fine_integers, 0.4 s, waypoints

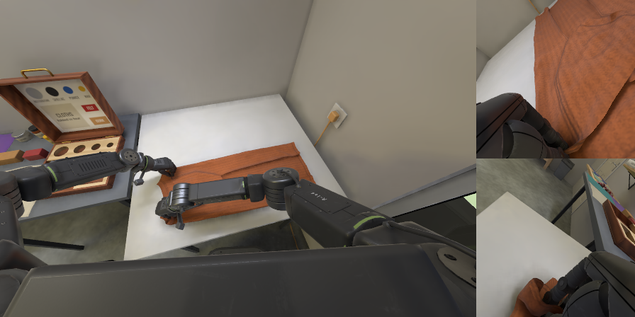R 298 252 795, 0 0 -100, 7 100 0, 0, tips 12 28 104, 21 38 104, 2 39 106, -11 38 102, -23 40 92. L 479 284 796, 0 0 -100, -46 89 0, 0, tips 11 -33 106, 16 -44 106, 3 -43 105, -11 -41 103, -24 -42 92. Base. Head -3 56. Camera 122 -2 1439, 56 -3 -83, -5 -100 0
29827,25249,79491,-1111,-31374,-27,0,1237,2835,10446,2110,3793,10416,185,3940,10557,-1075,3803,10223,-2339,3989,9218,47936,28399,79589,7381,-30494,-16,0,1054,-3265,10586,1582,-4393,10588,329,-4345,10531,-1098,-4135,10270,-2373,-4229,9236,0,0,0,-520,9799

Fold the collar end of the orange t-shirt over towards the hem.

29858,25246,79312,-1297,-31398,-101,0,1469,4865,9712,1588,2953,9998,361,3238,10181,-1075,3795,10222,-2329,3986,9218,47900,28718,80078,7310,-30600,318,4659,1237,-1108,10420,1767,-7275,10237,313,-7102,10433,-1053,-6670,10210,-2373,-6629,9236,65,-12,-4,-477,9793
